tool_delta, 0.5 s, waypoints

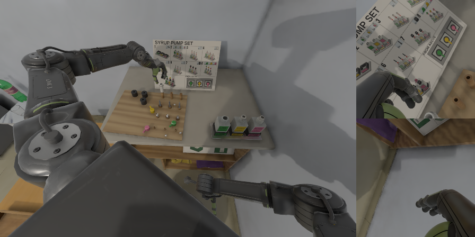R 197 736 51, 23 75 -62, 59 40 70, 96, tips 15 -12 123, 21 106 124, 4 106 125, -13 107 122, -28 104 102. L -102 468 629, 2 100 -1, -58 1 -82, 38, tips 15 -20 125, 24 -73 126, 7 -73 126, -10 -40 66, -21 -39 59. Base. Head 37 53. Camera 1422, 0 80 60, 100 0 0

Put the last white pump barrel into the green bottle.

R500500500t500500500i500500500r500500500 L500500519500500500489t500493500i500506500m500505500l500500499 B500500500
